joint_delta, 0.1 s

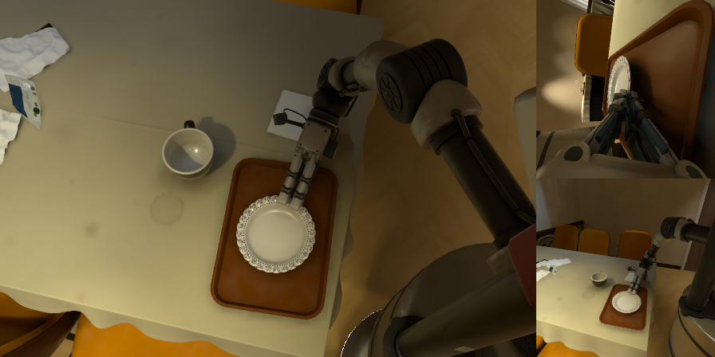R joints -36 83 67 43 87 112, 245 375 797, -89 19 -42, 41 -8 -91, 4. Torso joints 78. Camera -139 312 1813, 38 11 -92, 22 -97 -2

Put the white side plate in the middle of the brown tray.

R499498502499496502496
